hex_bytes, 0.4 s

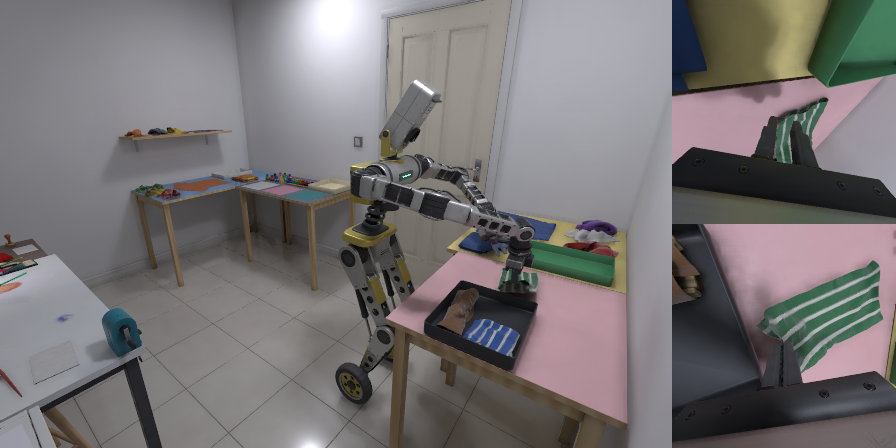R 620 585 1017, 15 97 19, 61 -24 75, 2. L 707 612 1295, 15 75 -65, 63 -58 -52, 20. Base. Camera 1429, -1 34 94, 100 2 0

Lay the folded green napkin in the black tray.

7C176C7488267F27FDFFF800800800800800800D28800800800
